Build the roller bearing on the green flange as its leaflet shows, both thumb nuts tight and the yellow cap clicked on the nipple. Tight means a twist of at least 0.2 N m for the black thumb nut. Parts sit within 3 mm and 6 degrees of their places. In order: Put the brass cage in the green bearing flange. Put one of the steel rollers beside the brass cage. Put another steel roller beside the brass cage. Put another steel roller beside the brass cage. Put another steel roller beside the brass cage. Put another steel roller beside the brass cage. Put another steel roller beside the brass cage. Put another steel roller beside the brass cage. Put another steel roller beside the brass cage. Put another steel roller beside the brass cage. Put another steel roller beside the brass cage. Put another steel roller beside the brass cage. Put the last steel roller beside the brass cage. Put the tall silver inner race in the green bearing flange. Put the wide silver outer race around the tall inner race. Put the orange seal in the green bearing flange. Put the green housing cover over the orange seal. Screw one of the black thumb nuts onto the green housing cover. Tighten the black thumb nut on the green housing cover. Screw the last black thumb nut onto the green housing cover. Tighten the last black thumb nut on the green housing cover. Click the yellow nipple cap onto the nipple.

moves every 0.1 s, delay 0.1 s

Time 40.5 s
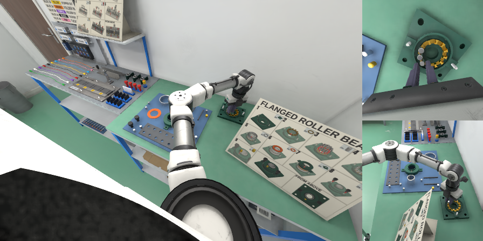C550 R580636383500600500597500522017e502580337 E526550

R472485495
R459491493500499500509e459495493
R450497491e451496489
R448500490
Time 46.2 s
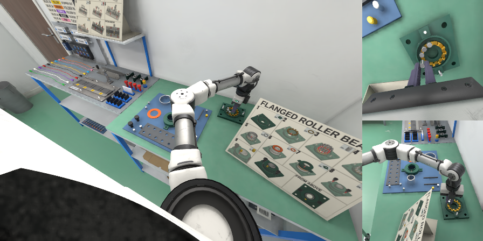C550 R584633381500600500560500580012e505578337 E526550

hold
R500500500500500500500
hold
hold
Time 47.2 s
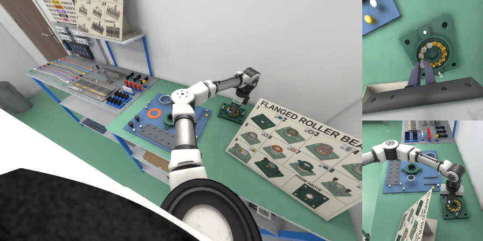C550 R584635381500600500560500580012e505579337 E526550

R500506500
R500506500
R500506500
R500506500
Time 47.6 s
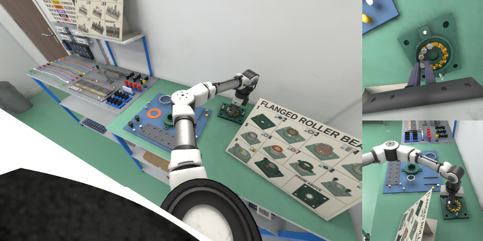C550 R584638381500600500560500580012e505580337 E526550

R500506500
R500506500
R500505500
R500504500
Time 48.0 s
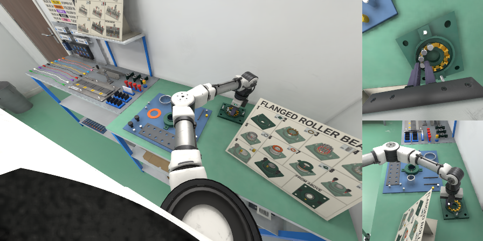C550 R585639381500600500560500580012e505582337 E526550

hold
hold
R500501500
hold
hold
hold
R500500500
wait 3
R500500500500500500514
R500500500500500500505
hold
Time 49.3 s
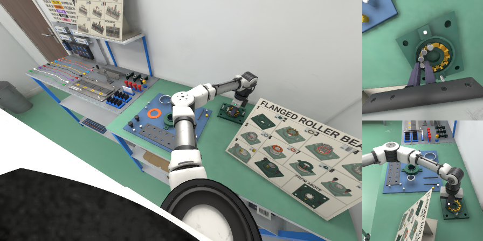C550 R584639381500600500560500580016e505582337 E526550

hold
hold
hold
R500499500
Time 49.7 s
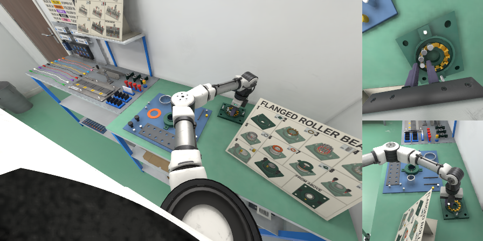C550 R584639381500600500560500580017e505582337 E526550

R500493500
R497487500500501500500
R489483502500504500500
R478483505500509500500
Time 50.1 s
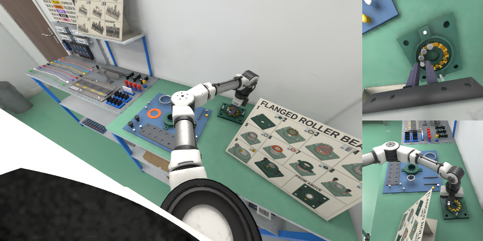C550 R583635381500600500562500578017e503580337 E526550

R464488508500514500500
R455495510500517500509e465496495
R451500511500519500500e463496493
R450502511500519500500
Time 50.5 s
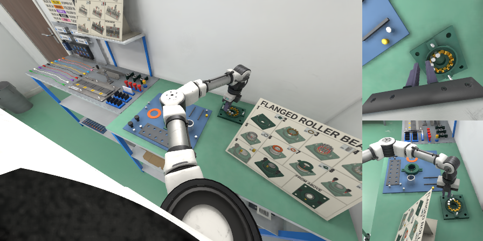C550 R569632384500600501576499565017e490578335 E526550

R451503510500519500500
R455504509500517501500
R467505507500513501500
R480507504499508500500
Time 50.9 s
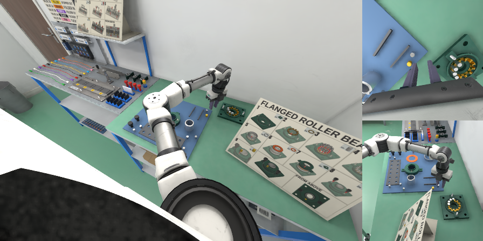C550 R548633389500600501591500542026e478579331 E526550

R491505502499504500500
hold
hold
hold
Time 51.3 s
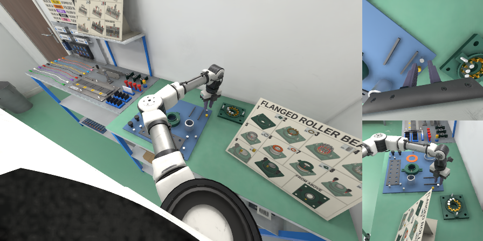C550 R546634389500600500592500539026e477580331 E526550

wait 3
R500507499e500501500
R499514499e498502499
R499518499e497506498
R500516500
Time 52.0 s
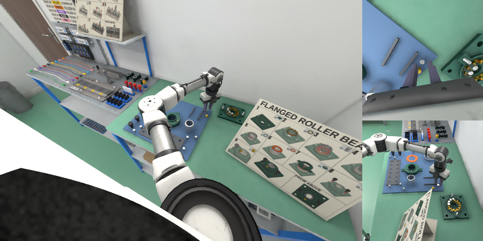C550 R546639389500600500592500539026e476582331 E526550

R500509500
R500504500
hold
hold
R500500500500500500482
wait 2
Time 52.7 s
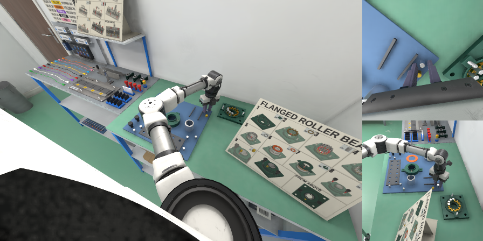C550 R546642389500600500592500539026e476583330 E526550

hold
hold
hold
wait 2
R501492500
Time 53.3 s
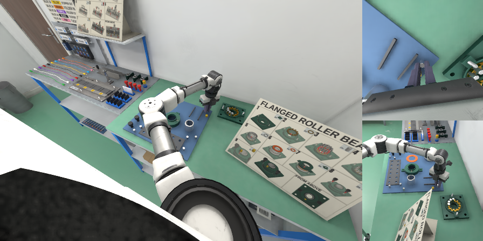C550 R546642389500600500592500539012e476583330 E526550

R503485499501498500500
R513481497501492500500
R523483495500486500500
R531487494499483500500e521491508
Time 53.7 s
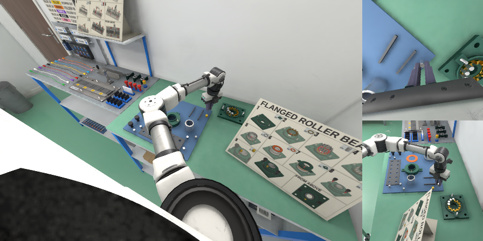C550 R552635388500600500586500551012e479581332 E526550

R534492493500481500500
R534495493500481500500
R534495493500481500500
R534496493500481500500
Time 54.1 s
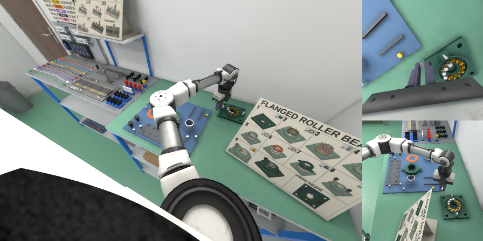C550 R566632384500600500569500573012e489578335 E526550

R534496493500480500500
R534496494500480499500e526496505
R534496493500481499500e527494505
R534498493500481500500
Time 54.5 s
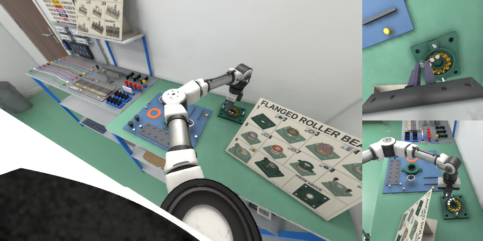C550 R580631382500600500546500589012e500578337 E526550

R532501493500481500500
R524506495500486500500
R514508497501492500500
R505507499
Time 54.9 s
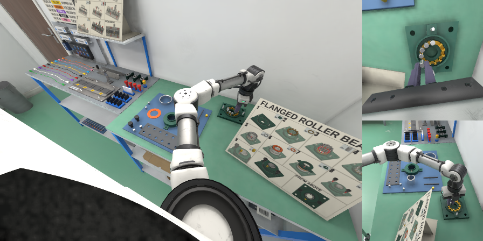C550 R588633380500600500530500595012e508579337 E526550

hold
R500500500
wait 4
R500501500
R500503500
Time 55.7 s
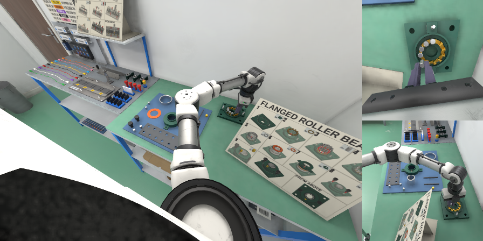C550 R589633380500600501530499595012e509579337 E526550

R500505500
R500506500
R500506500
R501506500
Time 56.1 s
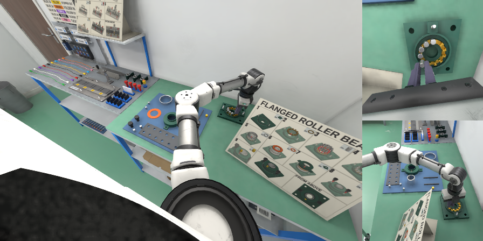C550 R589636380500600501530500595012e509580337 E526550

R501506500
R500506500
R499506500500499500500
R500506500
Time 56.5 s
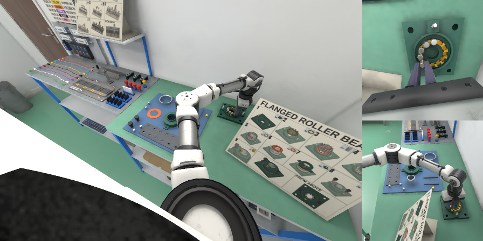C550 R589638380500600501529500596012e509582337 E526550

R500506500
R500505500
R500503500
hold
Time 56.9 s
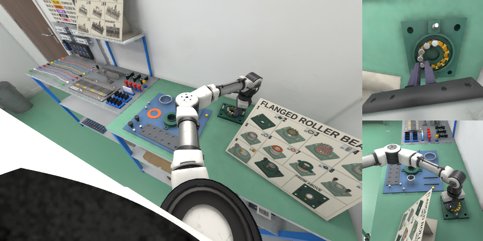C550 R589640380500600501529499596012e509583337 E526550

hold
R500502500499500500515
R500502500499500500506
hold
R500502500
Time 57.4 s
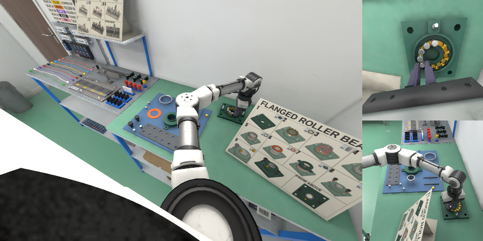C550 R589640380500600500529500596027e509583337 E526550

R500496500e499494500
R500489500
R499481505501502500500
R498478513500505500500
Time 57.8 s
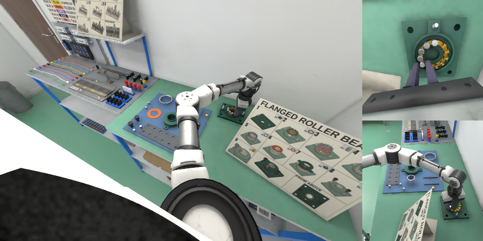C550 R589636380500600500530500595018e509580337 E526550

R495482521500509500500
R490492526500514500500
R484499521500518500508
R478501509500519500500
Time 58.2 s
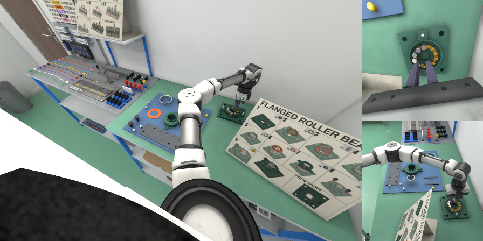C550 R586632389500600500544500590018e511578337 E526550

R473501495500519500500e470498499
R469500484500519500500
R466500476500519500500
R464501470500518500500
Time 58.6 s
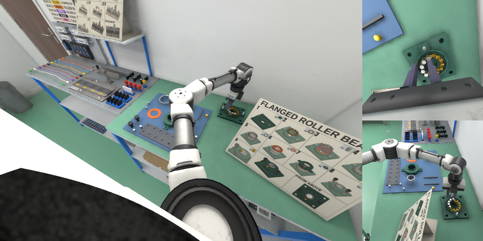C550 R575632386500600500567500575026e496578336 E526550

R462501467500518500500e450503488
R462500465500519500500
R462500465499519500500e453499483
R462502464499519500500
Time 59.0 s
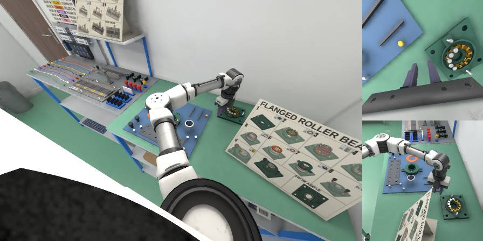C550 R559633372500600501584499554026e476580330 E526550

R461501465499519501500
R462500464499519501500
R462501464499519500500e459502473
R462501464499519500500e459499470
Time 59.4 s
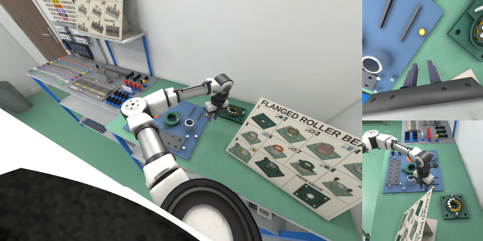C550 R541632356500600501597500526026e458580320 E526550

R462501465500518500500
R463503466500518501500
R470504472499515500500
R479506480499510500500
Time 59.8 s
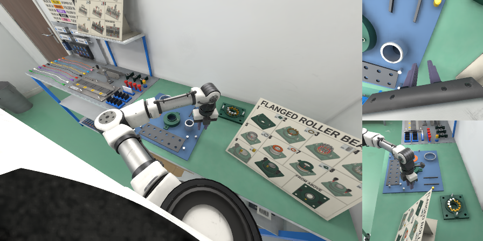C550 R528633344500600501600500503026e443581307 E526550

R489506489499505500500
R496503496
hold
hold
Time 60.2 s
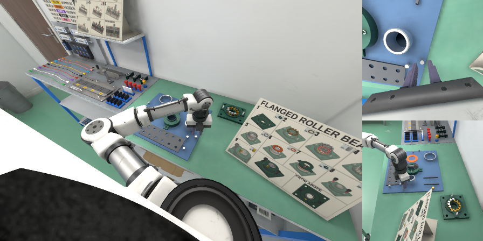C550 R524635340500600500600500497026e440583304 E526550

hold
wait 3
R499507499
R498514498
R498517498e497505496
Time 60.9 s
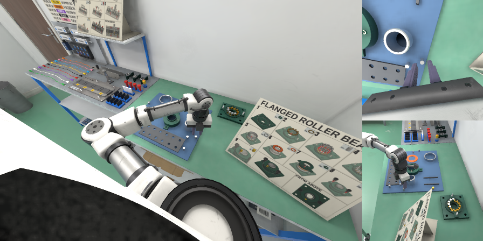C550 R523637340500600500600500497026e440584304 E526550

R499516499
R500510500
hold
R500500500
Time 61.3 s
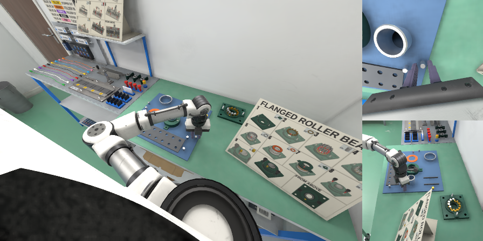C550 R523642339500600500600500497026e440586303 E526550

hold
R500500500500501500482
R500500500
hold
hold
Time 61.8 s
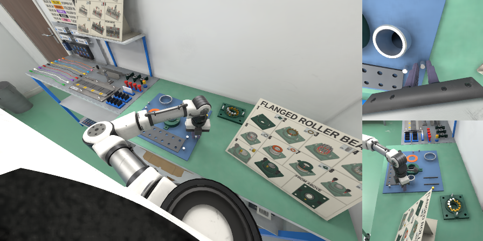C550 R523642339500600500600500496012e440586303 E526550

hold
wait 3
R500492500
R503485502500501500500
R513482511500505500500
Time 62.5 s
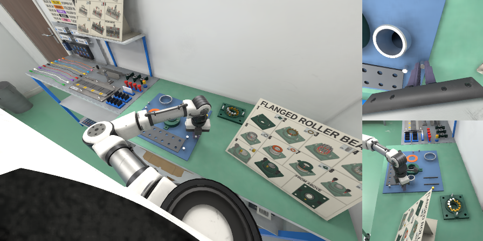C550 R524639339500600500600500496012e440585304 E526550

R524484522500511501500
R534488532500516501500
R539493537501518500500e539494536
R541496538501519499500e542494534
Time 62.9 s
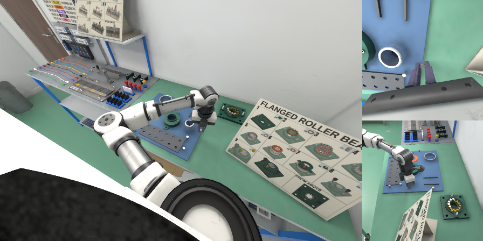C550 R534634349499600499598501479012e453582316 E526550

R542497538501520500500e543495531
R542498539500520500500e546496529
R542498539500520500500e548496526
R542498539501519499500e547495522
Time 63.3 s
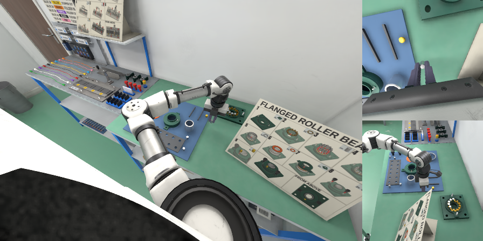C550 R551633365499600499588500453012e472580329 E526550

R542497539501519499500
R542498539501520500500
R542497538501520500500
R540497533501520500500
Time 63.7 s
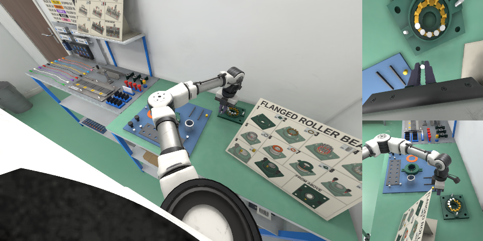C550 R571631382500600499569499428012e494578336 E526550

R538497527501520500500e550494506
R536497517502520500500e544494503
R534497506502519500500e534495500
R528500488501518500500e519499500
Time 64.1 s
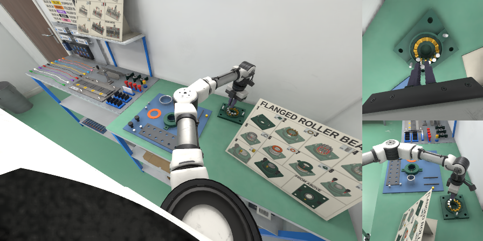C550 R586630389499600500547500412012e512576337 E526550

R521501476500516499500
R512506477500511499500
R505510487500506500500
R501509495
